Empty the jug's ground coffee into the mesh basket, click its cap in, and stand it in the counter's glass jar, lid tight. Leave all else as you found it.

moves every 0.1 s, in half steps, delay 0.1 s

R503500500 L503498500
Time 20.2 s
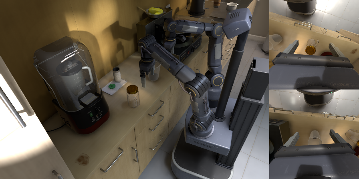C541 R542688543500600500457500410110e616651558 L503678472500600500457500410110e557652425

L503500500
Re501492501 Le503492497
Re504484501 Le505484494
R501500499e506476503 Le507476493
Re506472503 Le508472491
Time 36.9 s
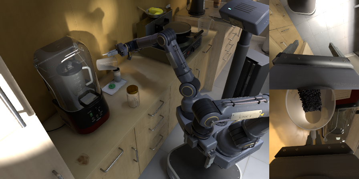C541 R437677547412502452548500412007e534640522 L543678356500600500545500411110e620629370

R512494505496500510500
R513494504495500509500
R513494504495500509500
R513496504495500509500
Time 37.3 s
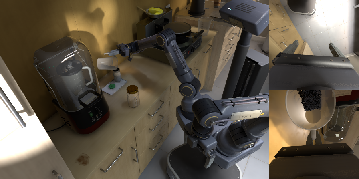C541 R439677548412495452548500412007e533641524 L543678356500600500545500411110e620629370

R514496505495500509500
R514496505496500510500
R513496507495500512500
R513496507493498510500
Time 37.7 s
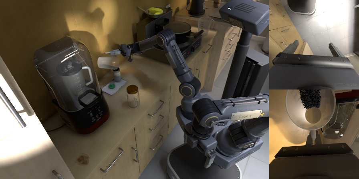C541 R441676549413487453548500412007e533642525 L543678356500600500545500411110e620629370

R514498505495500509500
R514496505496500510500
R514496505495500512500
R516498506493500513500
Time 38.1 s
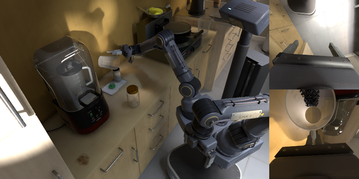C541 R443676551414479453548500412007e532643526 L543678356500600500545500411110e620629370

R520500508492500514500
R520498510491500516500
R520498510491498516500
R522500509491500516500
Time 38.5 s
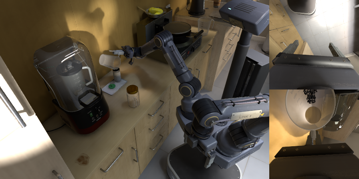C541 R447676553417467455548500412007e530646529 L543678356500600500545500411110e620629370

R520500508492500514500
R516500506493500513500
R510500504
hold
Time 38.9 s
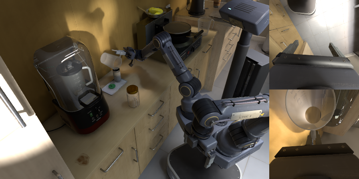C541 R450677555421456457548500412007e528649532 L543678356500600500545500411110e620629370

hold
hold
hold
hold
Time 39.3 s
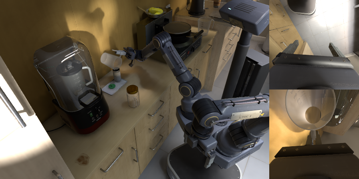C541 R450677555421456457548500412007e528649532 L543678356500600500545500411110e620629370

R501496499
hold
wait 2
R504492498503502494500
R508486497508504486500
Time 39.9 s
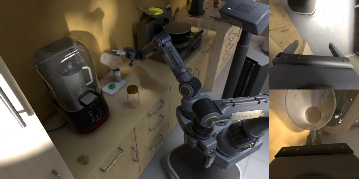C541 R450677555421456457548500412007e528649532 L543678356500600500545500411110e620629370

R518484498512504475500
R525488499514506470500
R533492500517508467500
R537496498517506467500
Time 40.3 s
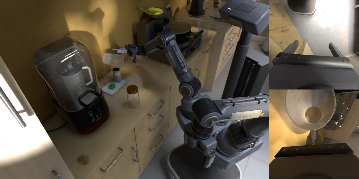C541 R453675554414474457545499411007e535642527 L543678356500600500545500411110e619629370

R540500498516506468500
R542504498516506468500
R545506498516508465500
R548508498516508465500
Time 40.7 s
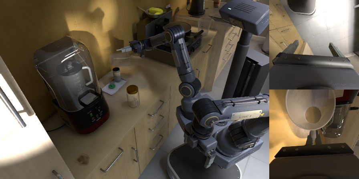C541 R461675554408501460540500408007e546634519 L543678356500600500545500411110e619629370

R550508499514506467500
R548510501513506465500
R545514501513506465500
R544518500513506465500
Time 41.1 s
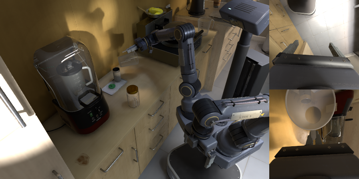C541 R471678554410529467535500406007e558628511 L543678356500600500545500411110e619629370

R540522501513506465500
R537524501513508465500
R534528501511508464500
R533530500510506466500
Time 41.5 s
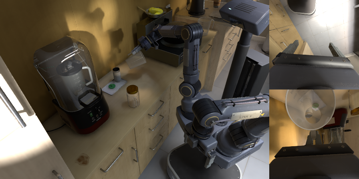C541 R480682554420555475530500404007e566627506 L543678356500600500545500411110e619629370

R530532503510506466500
R528532502508506464500
R526536502510508463500
R523538502508508464500
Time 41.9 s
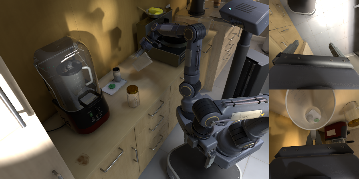C541 R486690555437576483525500403007e569626503 L543678356500600500545500411110e620629370

R524540500508506464500
R523538502508506464500
R521540503507506463500
R520542502507506463500
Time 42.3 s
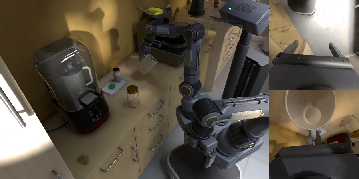C541 R491698555459591492519500402007e567626504 L543678356500600500545500411110e620629370

R518544501507508463500
R517542499506508464500
R516542501506506464500
R514544502504506463500
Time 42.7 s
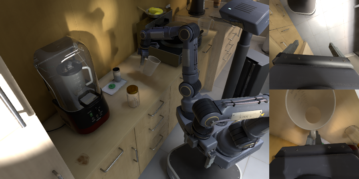C541 R495708555485599498514500401007e561627508 L543678356500600500545500411110e620629370

R513544501504508463500
R511544500503506464500
R511540500503504470500
R508538500503504476500
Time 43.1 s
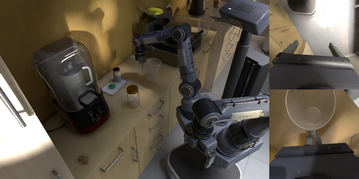C541 R497718556513599501509500400007e551631516 L543678356500600500545500411110e620629370

R506532500502504486500
R503524500501502493529
R503512500
hold
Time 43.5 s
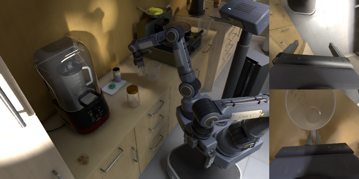C541 R498725556525597502506500400007e545634519 L543678356500600500545500411110e620629370

hold
R503498500
hold
hold
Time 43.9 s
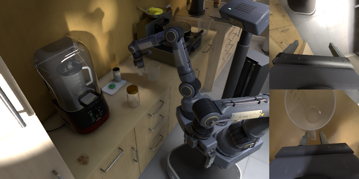C541 R498726556525597502506500400036e544634520 L543678356500600500545500411110e620629370

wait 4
R501498501
hold
hold
R503500500
R503498500
R500484500
R499468499
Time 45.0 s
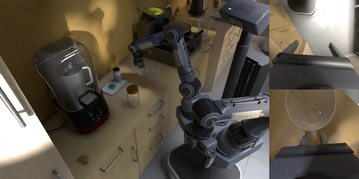C541 R498725556525597502506500400036e545634520 L543678356500600500545500411110e620629370

R497448497499504501500
R496436499499510501540
R497436497500520503540
R497444494500530503540 L501498501500502500460
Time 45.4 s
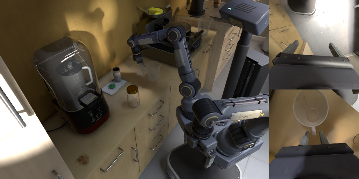C541 R497714556524597500501500400039e547633518 L543678356500600500545500411110e620629370

R497456486500536503540 L499494507499506504460
R496470480500538503538 L491492516496512507460
R495476473500538503500 L480498533495522512460
R493480469502538504500 L468506552495530514460
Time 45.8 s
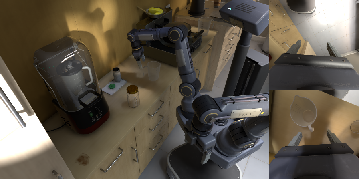C541 R496705552521598494474500403096e549632517 L542677358497600498539500408086e620629370

R493484466502538504500 L463514564495532517466
R491486465502538504500 L460520567497534519500
R491486462502538504500 L459522568498534520500
R490488461500538503500 L460524570498532520500
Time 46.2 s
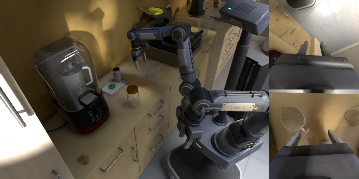C541 R494702545516598490448500415098e552631515 L533681372483599497515500401044e621629371

R491488459502538504500 L459528574499532518500
R490490461503538503500 L458528575501534520500
R491492459503538503500 L458528573504532520500
R490492458503538503500 L458530575504532520500
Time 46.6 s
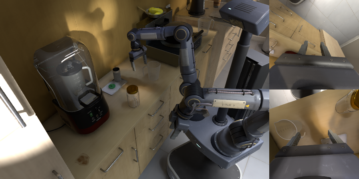C541 R491700536511599488425500434098e555629513 L523687388469595503489500401044e619629371

R490492458501536501500 L458530575505532518500
R490492458501538501500 L457532580505534518500
R490494458503538503500 L458532578505534518500
R490492458503538503500 L458532581508534518500
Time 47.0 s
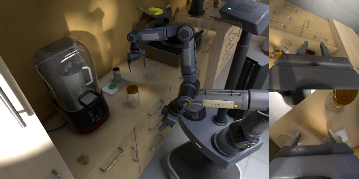C541 R488699527506599488409500458098e558629512 L514694406459590515465500406044e612629371

R491492456504538501500 L459532580509532517500
R490494458504538501500 L461530578509532517500
R490494458504538501500 L461532578512534516500
R491494456503538500500 L461534578513534515500
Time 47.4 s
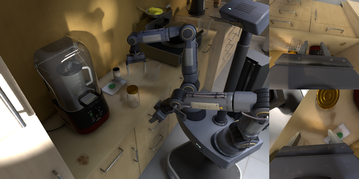C541 R486698518501599490401500485098e561628511 L504702424454583532443500418044e600630371

R490496458503536500500 L461532575513532515500
R491496459503538500500 L462532577513532515500
R493496458503538500500 L464534578515532514500
R491496459504538501500 L466534575516532512500
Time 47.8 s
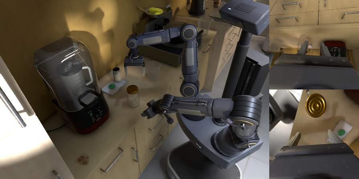C541 R483697509499600492401500514098e561628511 L496709441456574551424500435044e583635369

R491498459503538500500 L466534572516534512500
R493498461503538500500 L468536571516534509500
R493498461504538498500 L470538568516532509500
R493500464504538498500 L476538559516528509500
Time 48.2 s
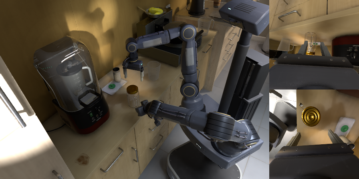C541 R481697500498600496409500541098e560629512 L488717457467565569410500456044e562650365

R494502465501538499500 L485532540513522507500
R494502465501538499500 L492522520509514502500
R496506469504538498500 L500508506504508501500
R497510470503538497500 L503502500
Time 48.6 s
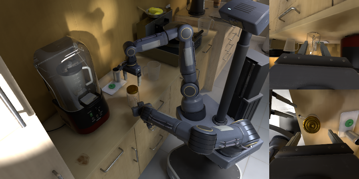C541 R478698492499600498425500566098e555630513 L485724465475558578405500470044e549666363

R499512480501532499500
R500512489501522499500
R503508494501512499500
hold
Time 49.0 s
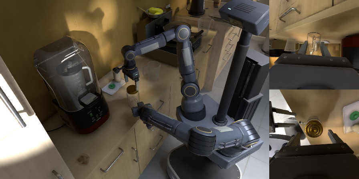C541 R478701489500600500440500580098e551630514 L485724465476557578405500470044e548667362

R501498499
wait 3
L503498500
L506498500
hold
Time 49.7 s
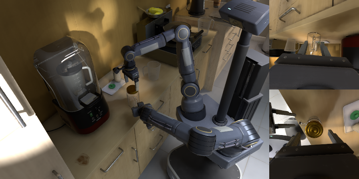C541 R478701488500600500440500580098e551631514 L485724465476557578405500470044e548667362

hold
hold
R503506500 L497502506
R504514498499500501500 L495508514
R504526498 L491518524
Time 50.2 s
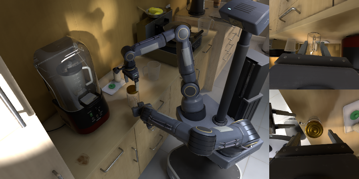C541 R478701488500600500440500580098e551631514 L485724465476557578405500470044e548667363

R504534498 L490524532
R503530500 L489524536
R503518500 L489522533
R503506500 L493518526
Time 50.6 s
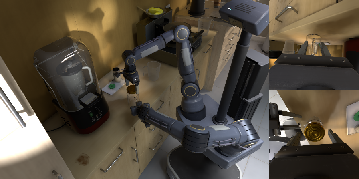C541 R478708488500600500440500580098e550631514 L483729472476557578404500470044e544671368

L498512517
L500506508
hold
hold
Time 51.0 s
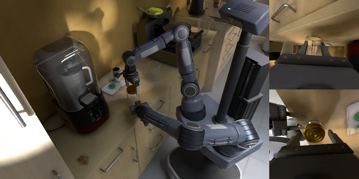C541 R478709488500600500440500580098e550631514 L481732476476557578405500470044e541673372

R501498499499500501464 L501496499499500501460
L503498500499500501460
L503498500500500500460
L503498500500500500460
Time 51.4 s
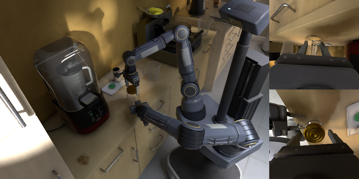C541 R478709488499600499440500580098e550631514 L481732476475558578405500470040e541672372

L501498499
hold
hold
hold
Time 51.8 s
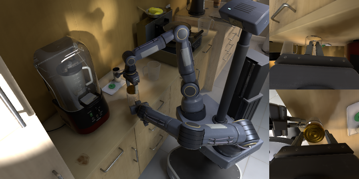C541 R478709488499600499441500580074e550631514 L481732476476558578404500470012e541672372

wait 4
R504498498
hold
hold
R504498498500480500500
R504498498500458500500
R507500498501428499500
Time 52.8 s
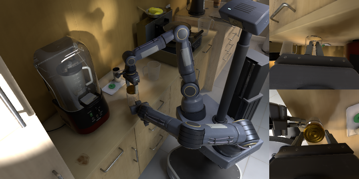C541 R477709488499600499436500577074e550631514 L481732476474558577405499469012e541672372

R507500498501404499500
R507500498501390499500
R507500498501382499500
R507500498500386497500 L501498499
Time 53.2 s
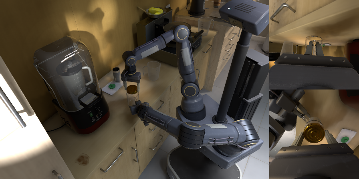C541 R477709488499600500402499518074e550631514 L481732476475557578404499471012e541672372

R506500500500388497500
R506502500499390499500e493504507
R507502498499388499500
R507502498500386497500
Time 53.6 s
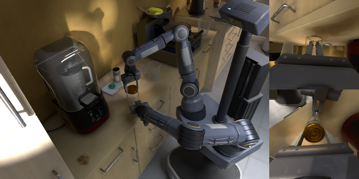C541 R477709488499600500421499439074e550631515 L481732476475558578404499471012e541672372

R507502498500388497500
R507502498500386497500
R507502498498386496500
R507504498500386497500
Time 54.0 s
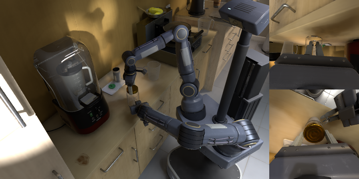C541 R477709488499600501492501400074e549631515 L481732476475558578404499471012e541672372

R506504500500390497500
R507504501500388497500
R507504501498388496500
R508504500500386497500
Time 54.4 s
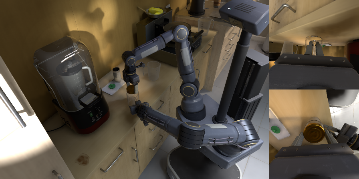C541 R477708488499600501568501427074e549631515 L481732476476558578404499471012e541672372

R507504498500386497500
R507504501500390497500
R507506501500388497500
R507506501500386497500e492504509
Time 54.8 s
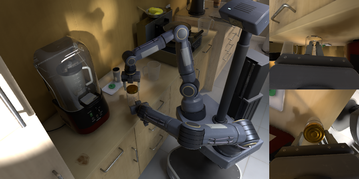C541 R477708488499600501600501501074e550631515 L481732476476558578404499471012e541672372

R506506500501388496500
R507506501501400496500
R507506501501420499500
R507500501501452499500
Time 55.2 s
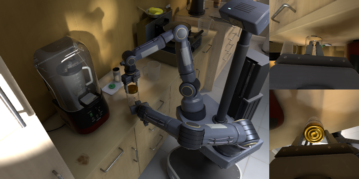C541 R477708488499600500571501570074e549631516 L481732476476558578404500471012e541672372

R506492500500482497500
R506478500
R506468500
R503468500
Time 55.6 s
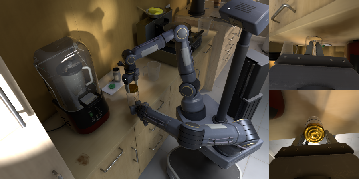C541 R478705488500600500561500579074e550631516 L481732476476558578404500471012e541672372

R503478500
L503498500501500501500
R503496500
hold
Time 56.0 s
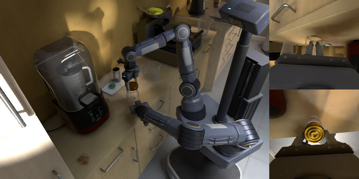C541 R478702488500600500561500579074e551631515 L481732476476558578405500470012e541672372

hold
R497486503
R491476510501502501500
R472474531501506501500
R450480552500508500500
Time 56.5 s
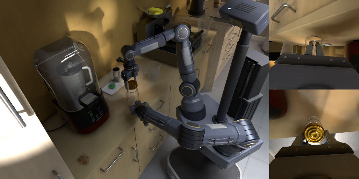C541 R477699489499600501561500579074e550631515 L481732476476558578405500470012e541672372

R436500564500508500500
R435522568500508500500
R446554556500510500500
R463580537500510503500e460530526
